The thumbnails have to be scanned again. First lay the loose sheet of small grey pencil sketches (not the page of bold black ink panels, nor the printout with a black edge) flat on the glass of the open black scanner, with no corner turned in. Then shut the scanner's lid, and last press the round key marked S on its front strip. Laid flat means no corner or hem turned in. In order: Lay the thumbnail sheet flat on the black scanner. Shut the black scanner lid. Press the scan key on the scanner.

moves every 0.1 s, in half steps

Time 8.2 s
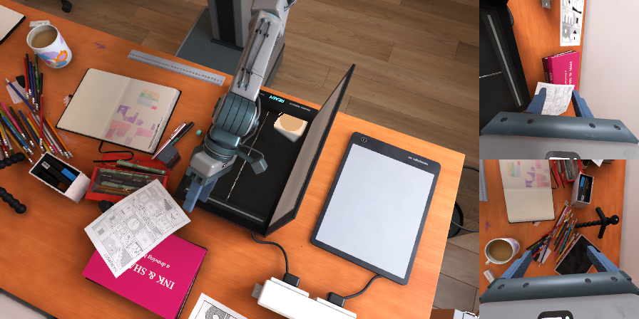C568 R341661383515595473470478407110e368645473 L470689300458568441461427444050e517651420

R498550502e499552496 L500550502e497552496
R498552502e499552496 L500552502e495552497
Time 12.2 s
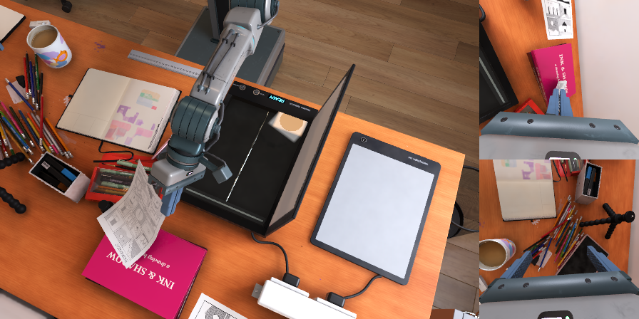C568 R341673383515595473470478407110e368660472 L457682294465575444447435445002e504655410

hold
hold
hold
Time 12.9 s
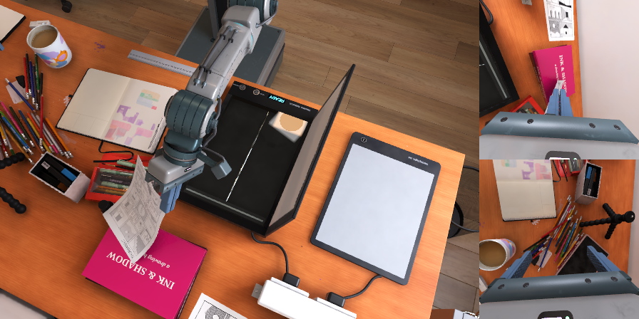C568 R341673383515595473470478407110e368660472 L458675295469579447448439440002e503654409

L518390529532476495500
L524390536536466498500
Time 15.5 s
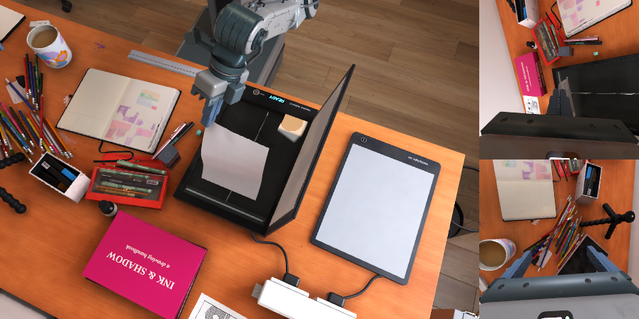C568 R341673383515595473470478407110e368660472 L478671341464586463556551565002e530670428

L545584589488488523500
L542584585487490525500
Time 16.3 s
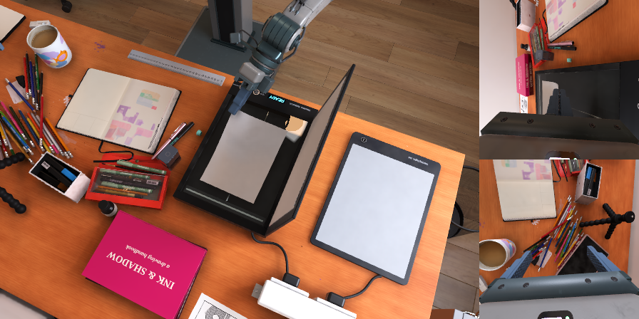C568 R341673383515595473470478407110e368660472 L490699362446565446535575556002e565675467

L517556531479504515500
L514546526482504510500
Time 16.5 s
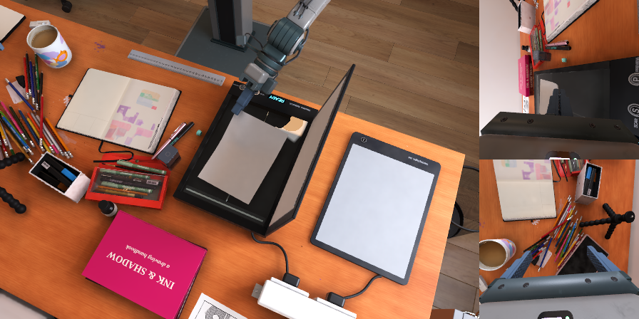C568 R341673383515595473470478407110e368660472 L491703365443560443533580551002e568674473

L508534521485504507500
L505524515491502504500
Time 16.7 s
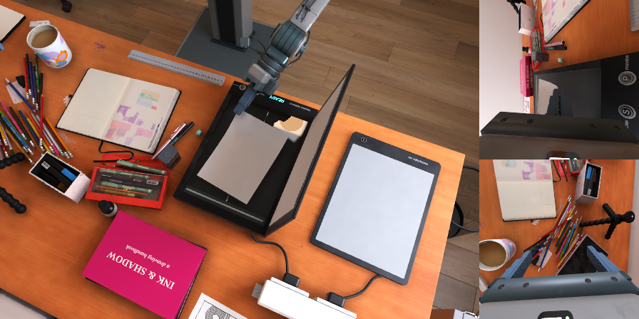C568 R341673383515595473470478407110e368660472 L492706366441556442532582547002e569674477

hold
L501504504496500501500
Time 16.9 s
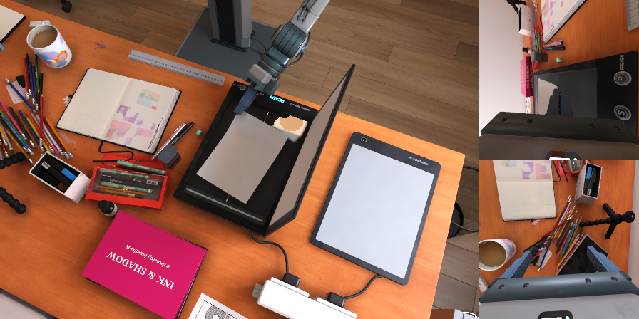C568 R341673383515595473470478407110e368660472 L492708367441555441531583546002e569674478

L500500502
hold
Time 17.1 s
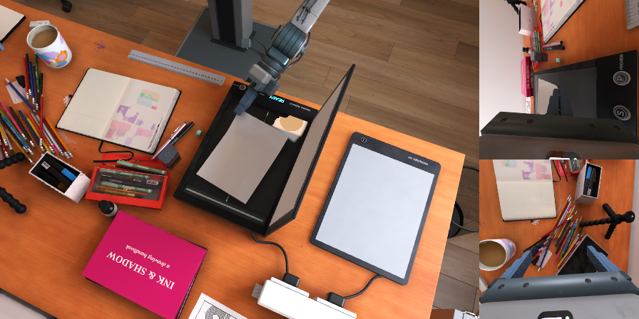C568 R341673383515595473470478407110e368660472 L492708367441555441532583545002e569674479

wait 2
L500496502
hold
L500496502500498500500
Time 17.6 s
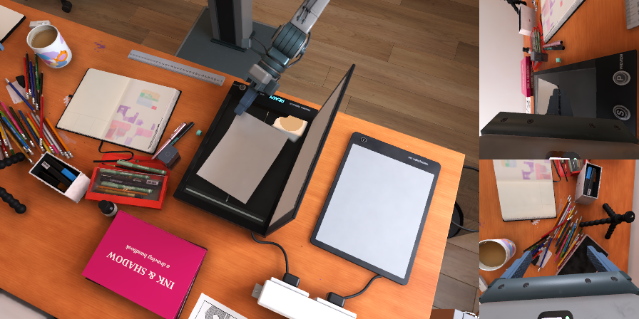C568 R341673383515595473470478407110e368660472 L492708367441555440532583545002e569674479

L498498502500494500500
L496498501500488500500
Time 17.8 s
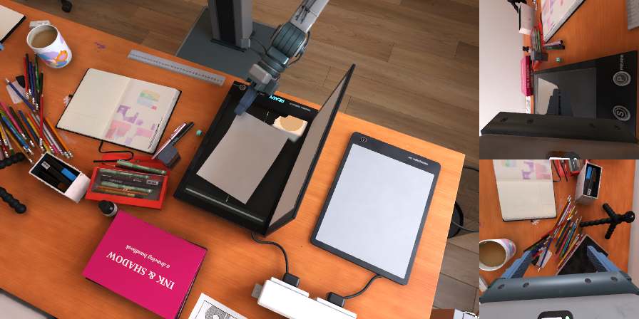C568 R341673383515595473470478407110e368660472 L492708367442555440531583546002e569675479

L496498501500482500500
L496496501500482500500
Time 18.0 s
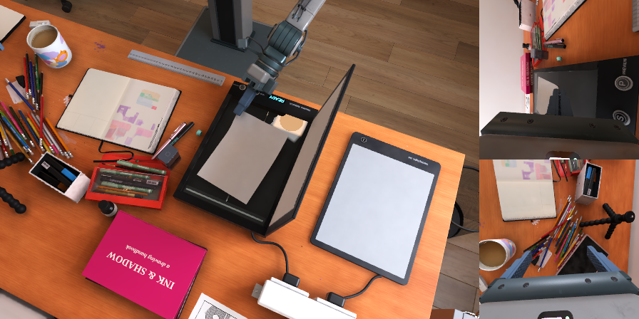C568 R341673383515595473470478407110e368660472 L492708367445555437528583548002e567676480

L496496503500486500500
L498496502
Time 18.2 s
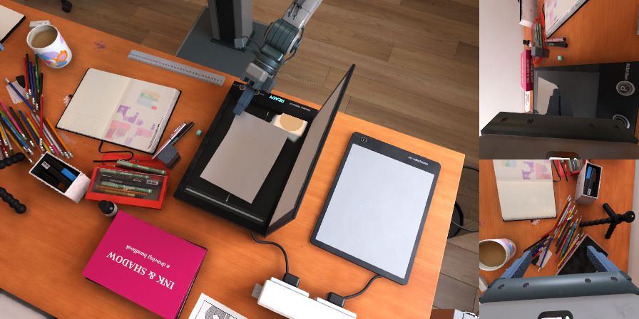C568 R341673383515595473470478407110e368660472 L491708367448555435527583549002e565677481

hold
hold
hold
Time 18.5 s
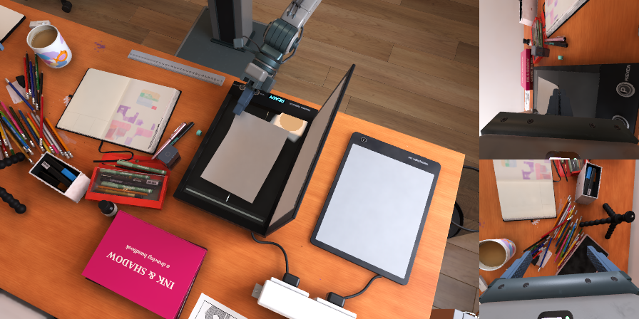C568 R341673383515595473470478407110e368660472 L491708367448555434526583549002e565677482

L500496502498498500512
hold
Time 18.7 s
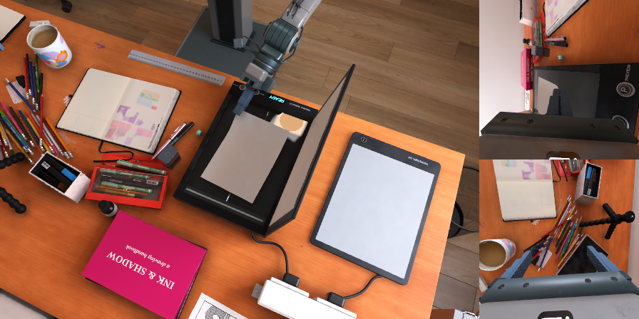C568 R341673383515595473470478407110e368660472 L491708367448555434526583549002e565677482

hold
L500498502500500500500
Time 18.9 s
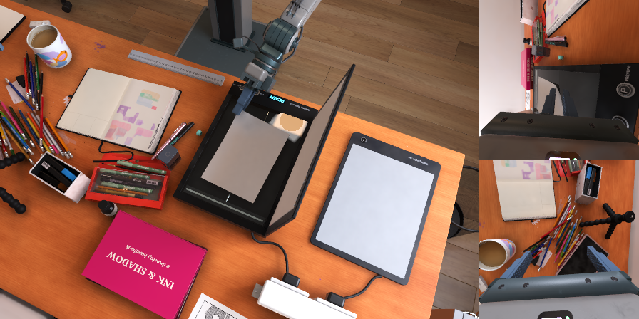C568 R341673383515595473470478407110e368660472 L491708367449555434526583549014e565677482

L500498502
L504498507
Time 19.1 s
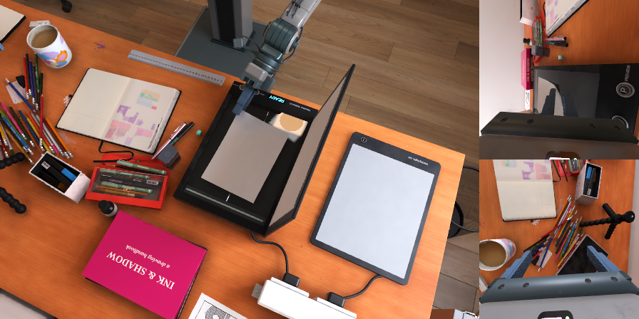C568 R341673383515595473470478407110e368660472 L492708367449555434526583549014e565677482

L509496514
L518494527
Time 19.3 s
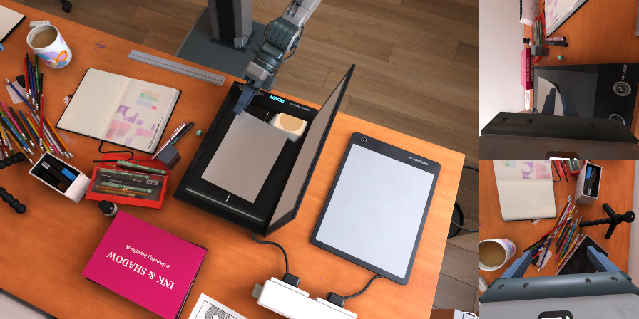C568 R341673383515595473470478407110e368660472 L492708368449555434526583549014e565677483

L526488535
L524474536
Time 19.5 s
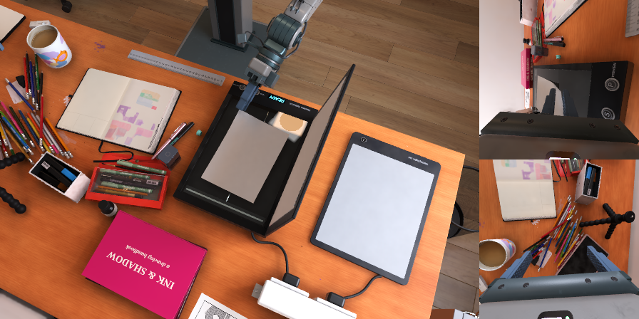C568 R341673383515595473470478407110e368660472 L494707371449555434526583549014e569675484

L517458525499502496526
L509444496497508484500
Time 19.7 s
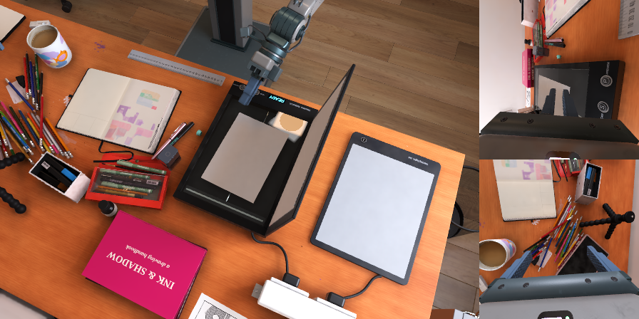C568 R341673384515595473470478407110e368660472 L496704373449555434527583549014e573672485

L504440462494514471537
L507442427491522455500
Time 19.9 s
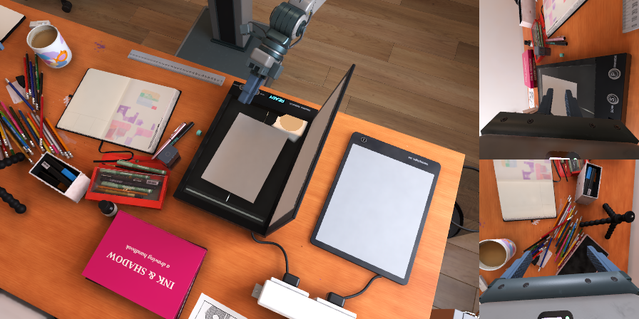C568 R341673384515595473470478407110e368660472 L496699369451558435536581546034e575671481

L514442401488530441500
L522438389488536433500
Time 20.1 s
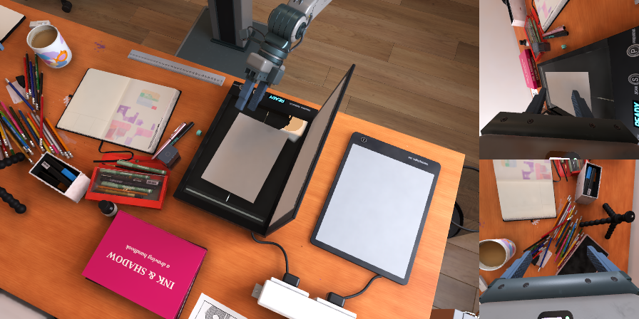C568 R341673383515595473470478407110e368660472 L497695361456564437553575539051e573671472

L528426388491538428500
L535412395493540428500
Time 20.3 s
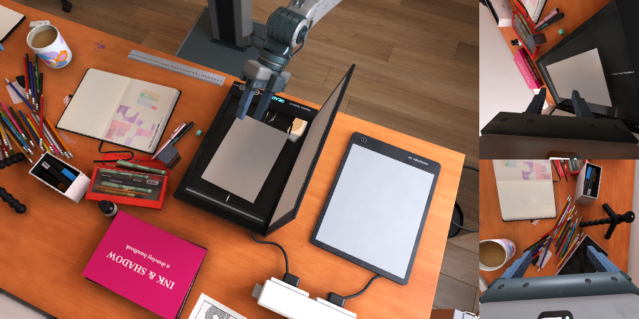C568 R341673383515595473470478407110e368660472 L500689351463571440571563530051e570671461

L538398400497542429500
L545382411500546433500
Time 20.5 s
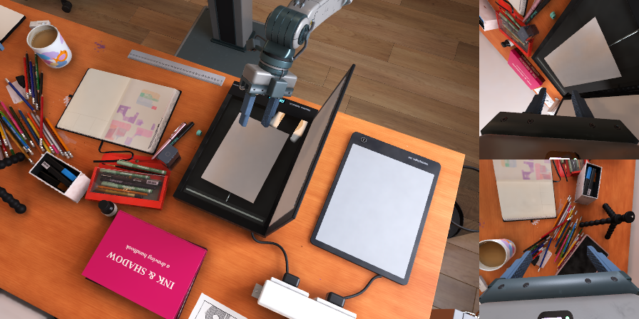C568 R341673383515595473470478407110e368660472 L503681343471577443586547520051e566669449

L549370420505548434500
L552358436510548439500
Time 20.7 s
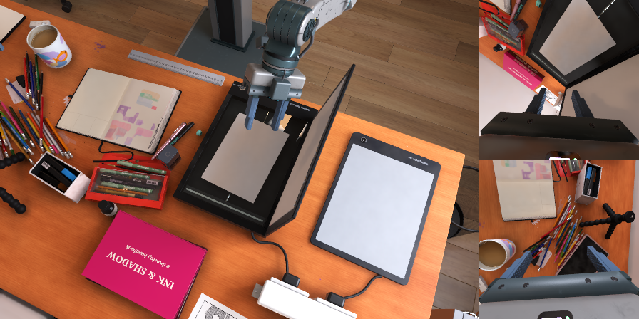C568 R341673383515595473470478407110e368660472 L507670336478583448595530508051e562665438

L553352450512550442500
L561360459513550446500
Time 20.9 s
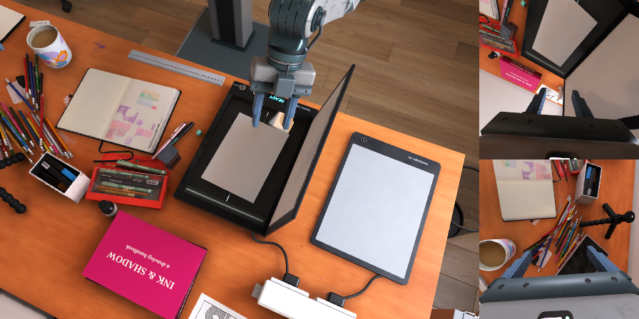C568 R341673383515595473470478407110e368660472 L510662333483586452598518499051e559660427

L569378461511548447500
L584416454507546445500
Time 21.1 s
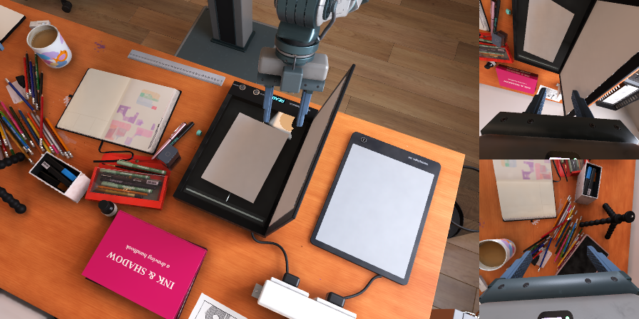C568 R341673383515595473470478407110e368660472 L517649328492591458598500482051e556653418

L593452446503544446500
L583480450501536455500
